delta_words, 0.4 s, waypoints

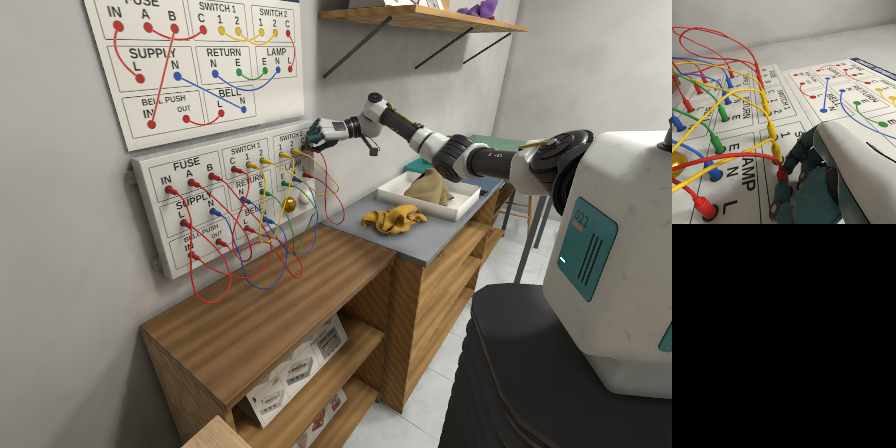R -90 280 1032, -80 57 15, -49 -50 -71, 2, tips 17 34 106, 18 57 108, 7 45 64, -10 43 57, -22 41 52. Base. Camera 1404, 0 47 88, 100 0 0

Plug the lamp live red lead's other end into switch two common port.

R left 2 away 1 tipaway 0 close 2t500507497i501494497m500500499r500500500l500500499 B500500500
